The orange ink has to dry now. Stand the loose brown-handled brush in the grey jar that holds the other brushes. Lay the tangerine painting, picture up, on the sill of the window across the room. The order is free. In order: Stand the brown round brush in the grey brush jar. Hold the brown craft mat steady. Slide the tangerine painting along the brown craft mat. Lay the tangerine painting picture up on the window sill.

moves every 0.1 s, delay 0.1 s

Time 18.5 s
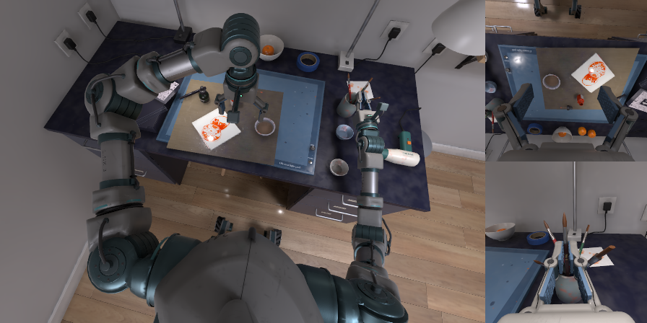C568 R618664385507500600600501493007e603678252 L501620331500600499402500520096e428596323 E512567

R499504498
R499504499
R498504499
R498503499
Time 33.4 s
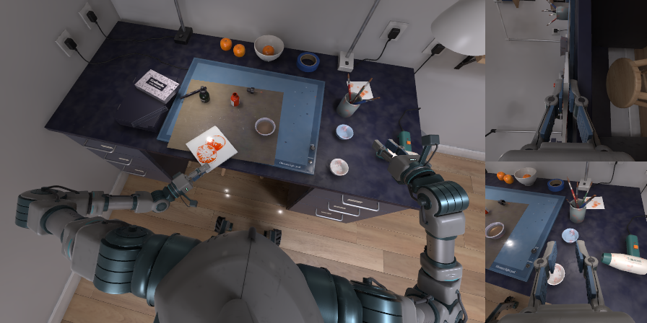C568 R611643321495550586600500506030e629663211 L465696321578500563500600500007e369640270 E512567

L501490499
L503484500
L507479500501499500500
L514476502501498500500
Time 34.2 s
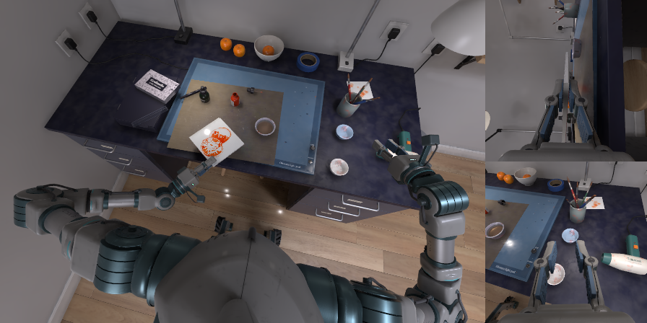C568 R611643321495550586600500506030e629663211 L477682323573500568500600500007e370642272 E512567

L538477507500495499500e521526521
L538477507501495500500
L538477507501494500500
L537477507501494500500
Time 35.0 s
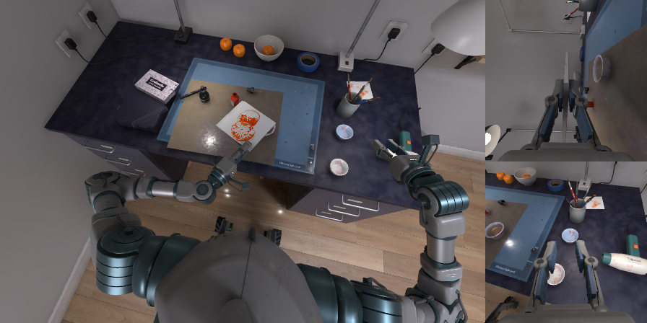C568 R611643321495550586600500506030e629663211 L510663331561500579500600500007e400665294 E512567

L536478507500495500500e550513523
L531480506501495499500e546509518
L526483504501496499500
L518487503501497500500
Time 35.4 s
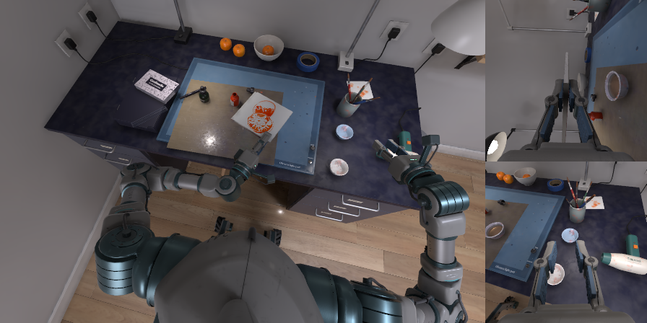C568 R611643321495550586600500506030e629663211 L525655334554500584500600500007e419669302 E512567

L510491501
L504494500
hold
hold
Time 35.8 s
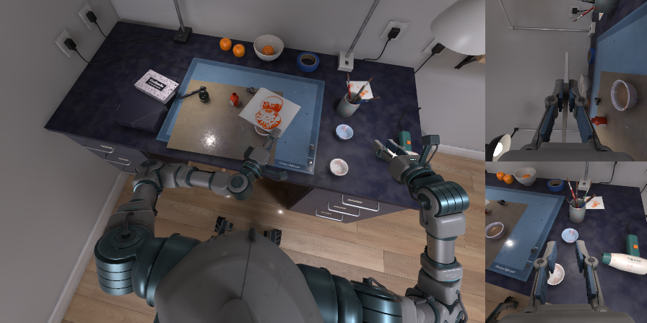C568 R611643321495550586600500506030e628663211 L529652335553500585500600500007e424669303 E512567

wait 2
E499500
E489498
E471494
E446489
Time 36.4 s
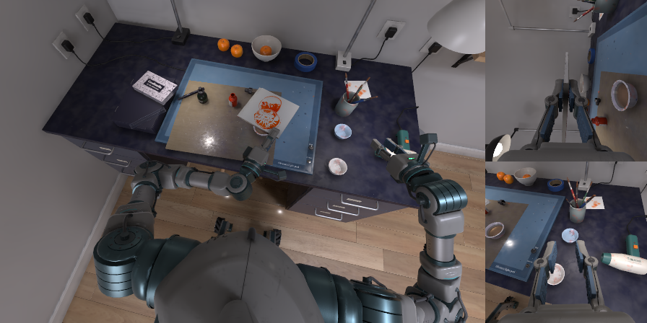C568 R607643325491550586599500510030e629663217 L525652336549500587500600500007e421670300 E510567

E420484
E395479
E372475
E354472
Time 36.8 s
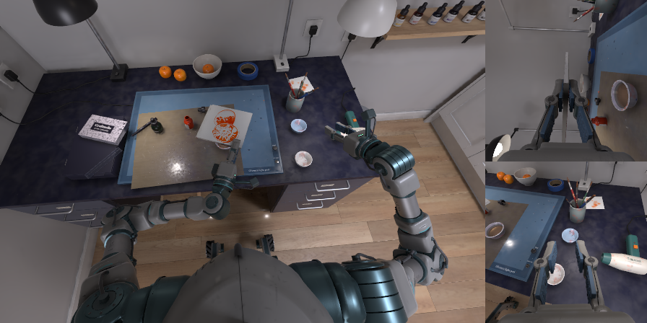C563 R561644358457550575587500549030e625665267 L481654335510500600500600500007e401671260 E486562

E340469
E330467
E325465
E326465
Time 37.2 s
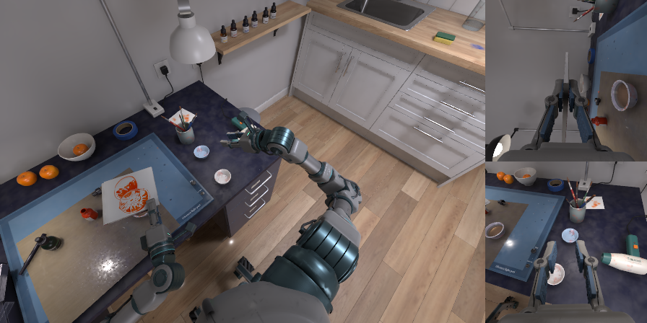C555 R462647362418550528532500595030e570667337 L418657292441500581500600500007e408674182 E445554

E332467
L501498499500499500500 E342469
E356472
L501499499 E376476
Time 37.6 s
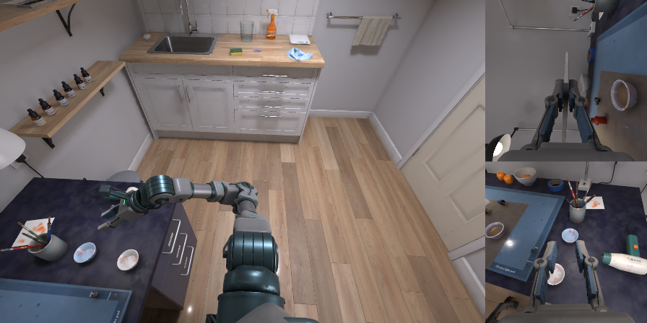C547 R385650301420550467462500593030e483671353 L398660219402500522500600500007e461677131 E404546

E398480
E424485
E452490
hold
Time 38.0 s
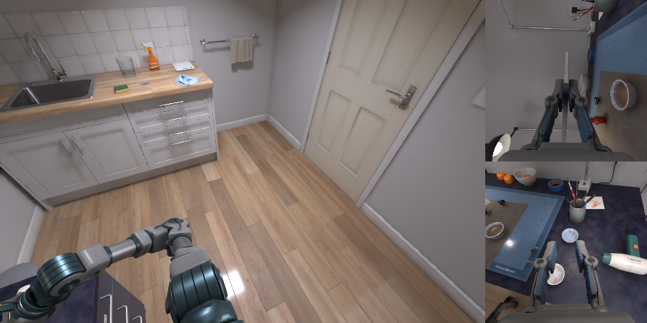C542 R366652251438550440431500572030e438672336 L408662180401500484500600500007e501679121 E382542

hold
hold
hold
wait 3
B498500497
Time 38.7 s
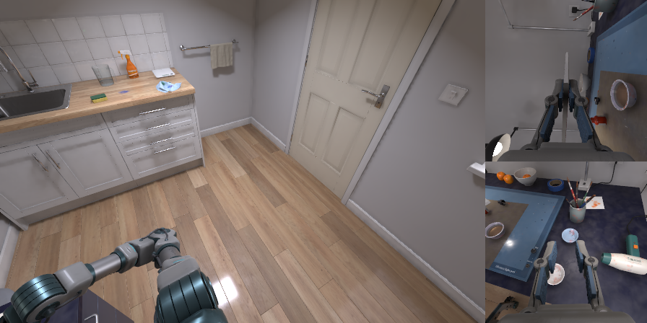C542 R365652247440550438428500570030e434672334 L410662177402500481500600500007e504679121 E380541

B494499489
B488498479
B481497468
B475497458
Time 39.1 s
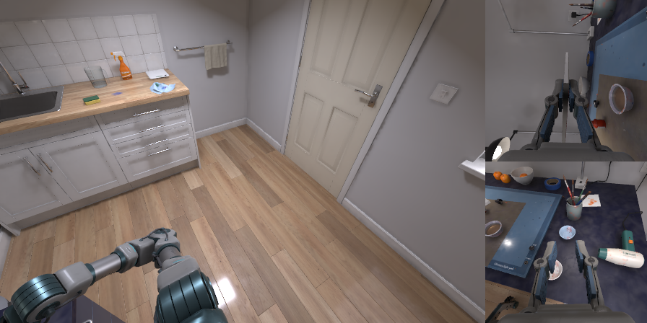C542 R366652247440550438428500570030e437673337 L410662177402501481501600500007e504679123 E380541

B470496449
B465496441
B461496434
B458496428
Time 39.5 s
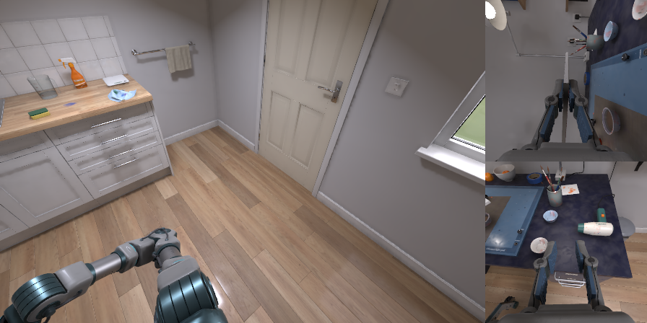C542 R366652247440550438428500570030e439673338 L410662177402501481501600500007e503679123 E380541

B455496424
B454496423
B454495422
B455495422
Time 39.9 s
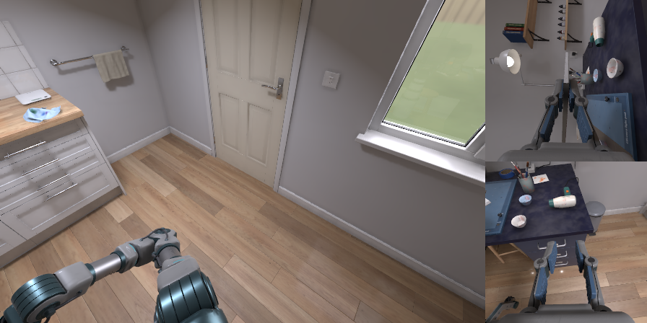C542 R366652246440550438428500570030e439672337 L410662176402500481500600500007e503679122 E380541

B456496424
B458496429
B461496434
B465496441
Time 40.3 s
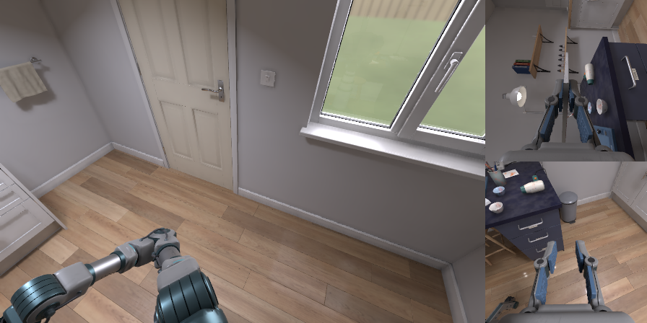C542 R366652246440550437428500570030e438672336 L410662176402500480500600500007e504679121 E380541

B470497449
B476497458
B481497467
B487498478
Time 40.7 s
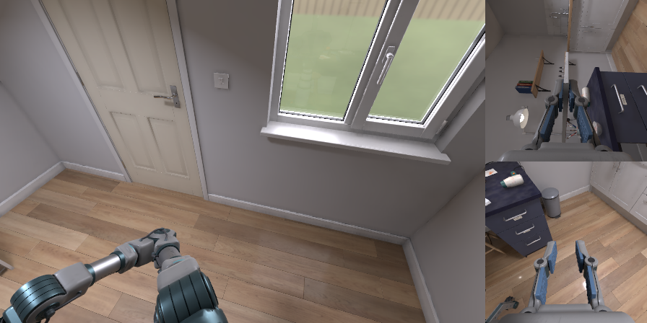C542 R366652246440550438428500570030e435672334 L410662176402500480500600500007e504679121 E380541

B493499489
hold
hold
hold
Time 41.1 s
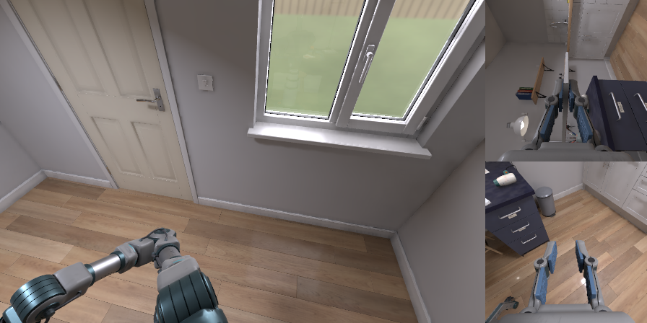C542 R366652246440550438428500570030e434672333 L410662176402500481500600500007e505679120 E380541

hold
hold
hold
hold
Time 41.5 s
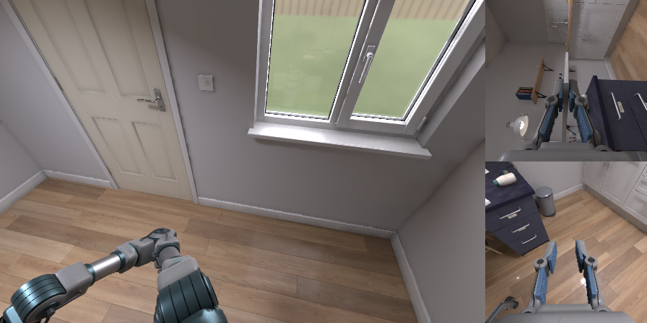C542 R365652247440550438428500570030e434672334 L410662177402500481500600500007e504679121 E380541

hold
E502500
E514500
E537500
E566500
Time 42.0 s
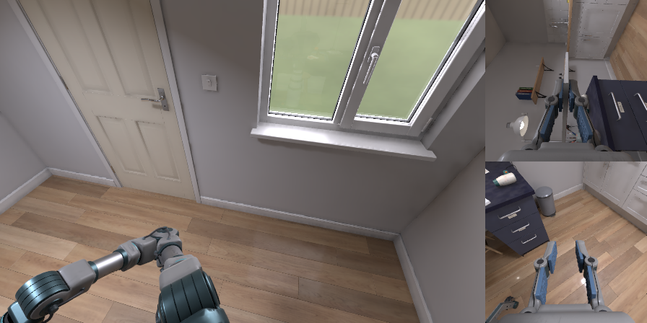C542 R367652254436550441432500574030e440672337 L407662182401500486500600500007e498679121 E383541

E594500
E620500
E641500
E656500
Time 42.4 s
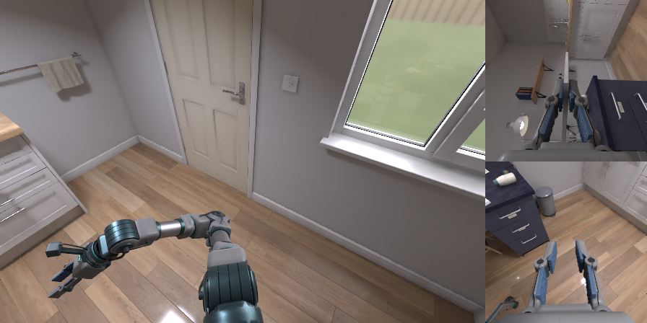C542 R395652314417550477473500596030e498672354 L397662231406500533500600500007e451679135 E410541

E664500
E664500
E658500
E645500
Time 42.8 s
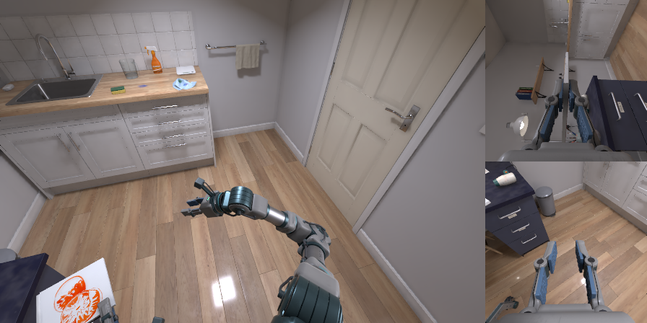C542 R478652363422550537543500590030e583672326 L426662299450500587500600500007e403679192 E451541

E625500
E600500
E571500
E540500
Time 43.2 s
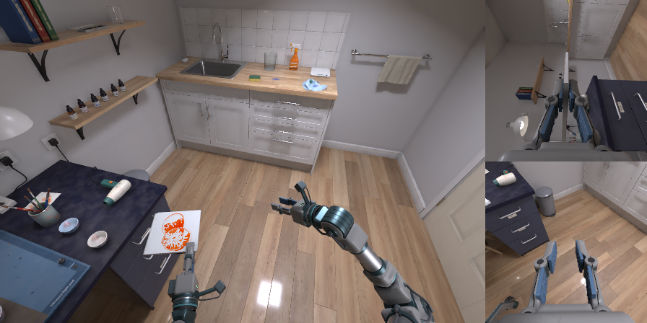C542 R545652359448550569580500560030e620672278 L468662327496500600500600500007e399679242 E479541

hold
hold
hold
hold
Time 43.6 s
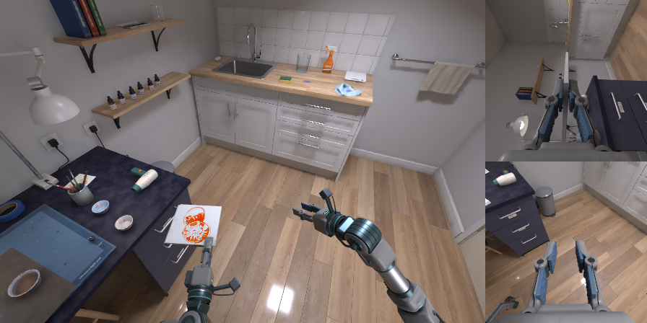C542 R553652356453550573584500555030e623672270 L475662329503500600500600500007e400679249 E483541

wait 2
B500500499
B498498494
B496495486
B494491477
B492487467
